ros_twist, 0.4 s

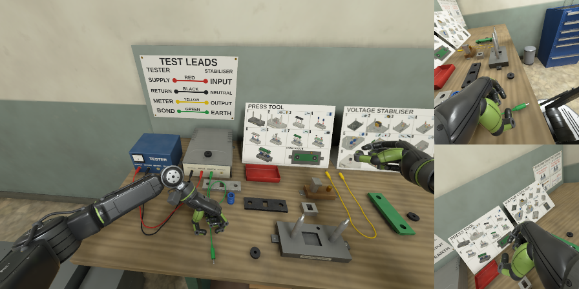R 501 -331 315, 66 57 -50, 65 -76 -1, 13, tips 17 27 106, 17 67 108, 7 43 74, -10 41 66, -22 39 60. L 374 52 53, -47 -11 -87, -22 98 0, 12, tips 17 -28 106, 17 -67 108, 6 -43 74, -10 -40 66, -21 -39 60. Base. Camera 110 6 602, 80 8 -59, 9 -100 0

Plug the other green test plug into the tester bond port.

right_twist: {linear: {x: 0.000, y: 0.000, z: 0.000}, angular: {x: 0.00, y: 0.00, z: 0.00}}
right_gripper: {position: 0.013}
right_thumb: {thumb_x: 0.000, thumb_y: 0.000, thumb_z: 0.000}
right_index: {index_x: 0.000, index_y: 0.000, index_z: 0.000}
right_middle: {middle_x: 0.000, middle_y: 0.000, middle_z: 0.000}
right_ring: {ring_x: 0.000, ring_y: 0.000, ring_z: 0.000}
right_little: {little_x: 0.000, little_y: 0.000, little_z: 0.000}
left_twist: {linear: {x: -0.051, y: -0.020, z: -0.064}, angular: {x: 0.00, y: 0.00, z: 0.03}}
left_gripper: {position: 0.013}
left_thumb: {thumb_x: 0.000, thumb_y: 0.000, thumb_z: 0.000}
left_index: {index_x: 0.000, index_y: 0.000, index_z: 0.000}
left_middle: {middle_x: 0.000, middle_y: 0.000, middle_z: 0.000}
left_ring: {ring_x: 0.000, ring_y: 0.000, ring_z: 0.000}
left_little: {little_x: 0.000, little_y: 0.000, little_z: 0.000}
cmd_vel: {linear: {x: 0.000, y: 0.000}, angular: {z: 0.000}}
